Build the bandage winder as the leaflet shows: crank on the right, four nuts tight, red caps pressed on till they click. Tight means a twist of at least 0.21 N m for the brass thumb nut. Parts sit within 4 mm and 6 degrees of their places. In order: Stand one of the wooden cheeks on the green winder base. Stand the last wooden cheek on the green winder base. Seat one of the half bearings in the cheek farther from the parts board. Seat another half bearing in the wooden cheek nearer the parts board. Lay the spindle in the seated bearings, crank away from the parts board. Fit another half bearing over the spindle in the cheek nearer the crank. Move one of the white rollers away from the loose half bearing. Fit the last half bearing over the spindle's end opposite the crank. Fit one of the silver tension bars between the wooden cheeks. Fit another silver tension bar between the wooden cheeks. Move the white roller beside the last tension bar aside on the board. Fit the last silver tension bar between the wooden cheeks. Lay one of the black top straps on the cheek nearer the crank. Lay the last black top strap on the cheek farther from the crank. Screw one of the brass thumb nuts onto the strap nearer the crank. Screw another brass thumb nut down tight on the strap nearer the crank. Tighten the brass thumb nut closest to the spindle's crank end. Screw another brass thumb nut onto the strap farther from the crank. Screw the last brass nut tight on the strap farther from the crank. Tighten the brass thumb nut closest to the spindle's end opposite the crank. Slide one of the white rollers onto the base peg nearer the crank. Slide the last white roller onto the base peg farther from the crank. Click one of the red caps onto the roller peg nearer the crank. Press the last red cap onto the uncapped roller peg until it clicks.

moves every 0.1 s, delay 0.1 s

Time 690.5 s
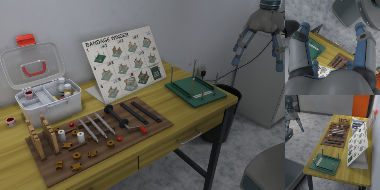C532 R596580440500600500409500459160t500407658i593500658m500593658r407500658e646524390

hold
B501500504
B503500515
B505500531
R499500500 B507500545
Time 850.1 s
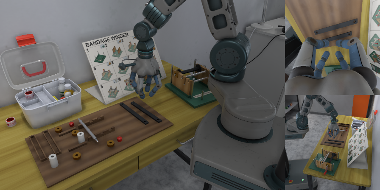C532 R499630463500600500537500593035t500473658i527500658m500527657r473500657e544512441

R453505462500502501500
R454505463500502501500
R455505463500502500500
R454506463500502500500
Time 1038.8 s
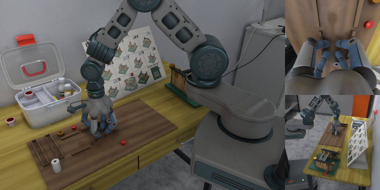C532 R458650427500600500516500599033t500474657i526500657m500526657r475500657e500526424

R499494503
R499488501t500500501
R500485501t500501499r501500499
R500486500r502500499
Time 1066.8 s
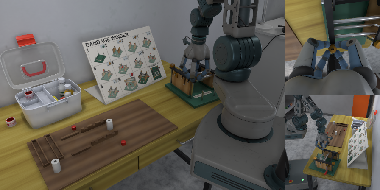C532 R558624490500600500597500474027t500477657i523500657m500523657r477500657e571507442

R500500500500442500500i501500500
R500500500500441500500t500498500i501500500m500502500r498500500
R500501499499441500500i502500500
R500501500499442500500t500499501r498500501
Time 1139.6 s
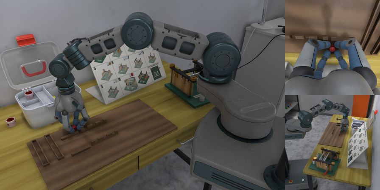C532 R430651436500600500401500511024t500478657i522500657m500521657r478500657e495555432

hold
Rt500504500i496500500m500496500r504500500
hold
Rt500504500i496500500m500495500r505500500
Rt500499500i499500500m500499500r501500500
Rt500503499i495500498m500495498r505500498
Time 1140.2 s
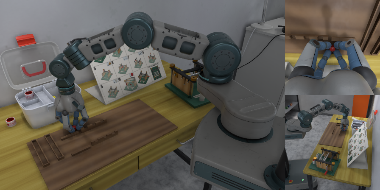C532 R430651436500600500401500511017t500482657i519500657m500518657r482500657e495555431

Rt500506497i491500495m500491495r509500495
Rt500508496i489500494m500489494r511500494
Rt500506497i490500495
hold
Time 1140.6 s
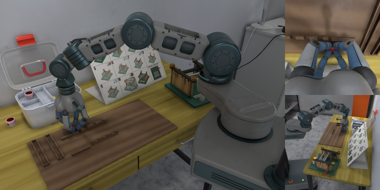C532 R431652436500600500401500511013t500484656i516500656m500516656r484500656e495555431

hold
R500494500
R500487501500499500500
R504483502
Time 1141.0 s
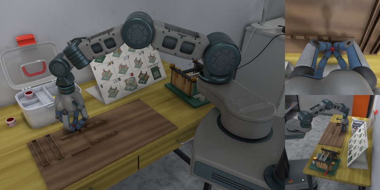C532 R430650436500600500401500511013t500484656i516500656m500516656r484500656e496555431

R509483504500499500500
R520485507500498500500
R532488512500497500500
R544488517500496500500
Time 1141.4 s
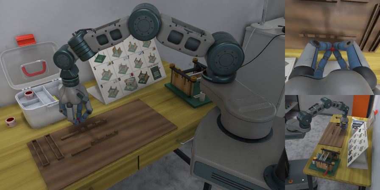C532 R437643438500600500400499509013t500484656i516500656m500516656r484500656e501549433

R551486519500495499500
R555484520499494499500
R555485520499493499500
R555485521500493499500e547477508
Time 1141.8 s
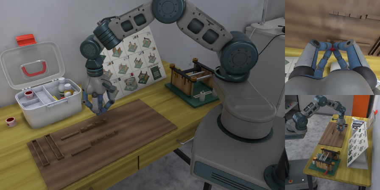C532 R459637446499600500400499501013t500484656i516500656m500516656r484500656e518537437

R555485521500492499500e547480506
R555485521500492499500
R555485520499492499500
R554485520499492499500
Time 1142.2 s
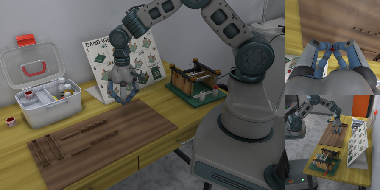C532 R482631455499600500401499489013t500484656i516500656m500516656r484500656e539527440

R555485521500492499500
R555485521500492499500
R555485521500492499500
R555485521500492499500
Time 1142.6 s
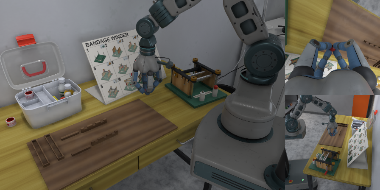C532 R506625464499600500403499477013t500484656i516500656m500516656r484500656e558518440

R555485520500493499500
R554485520500493499500
R554485521500493499500
R555485521500493499500
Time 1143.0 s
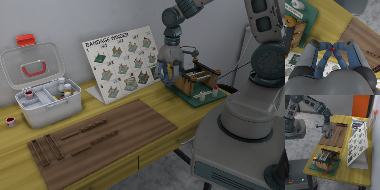C532 R530618472499600500406499466013t500484656i516500656m500516656r484500656e576513437

R555485521500494499500
R554485521500494499500
R554488520500495499500
R549500518500496499500e520503496
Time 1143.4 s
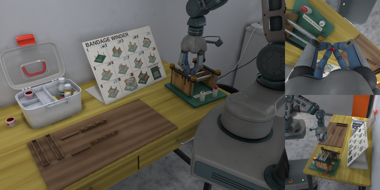C532 R554612481500600500410500457013t500484656i516500656m500516656r484500656e591509433

R542514515500497499500
R527528510
R513538506
R504541502
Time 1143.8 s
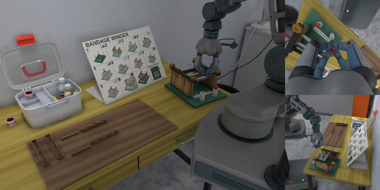C532 R569620487500600500411500454013t500484656i516500656m500516656r484500656e597511434

R501537500
R499528500
R499519500
R500509499
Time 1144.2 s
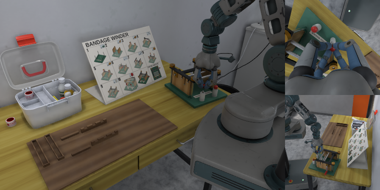C532 R570634487500600500411500454013t500484656i516500656m500516656r484500656e592516443

hold
hold
hold
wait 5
R499503500500500501500
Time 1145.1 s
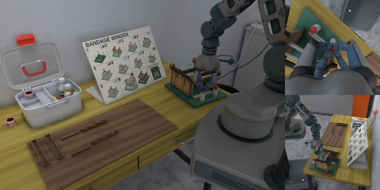C532 R570635487500600500411500454013t500484656i516500656m500516656r484500656e592516444

R499505500
hold
hold
hold
